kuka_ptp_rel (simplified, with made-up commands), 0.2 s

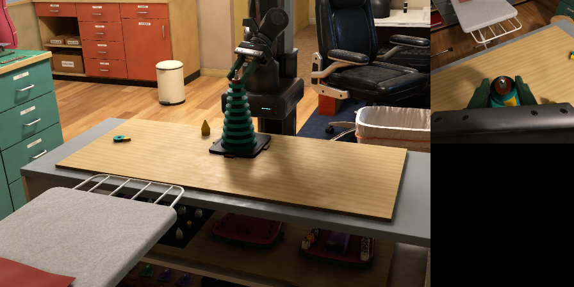R joints -25 21 126 -100 37 -43, 501 78 244, 72 -31 -62, -39 -92 0, 44. Torso joints 498. Base. Camera 1922 642 662, -84 -38 -38, -40 92 -5

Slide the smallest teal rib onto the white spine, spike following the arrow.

PTP_REL {A1 -1.42, A2 -1.58, A3 0.48, A4 2.82, A5 0.61, A6 -2.04}
GRIP(56.0)
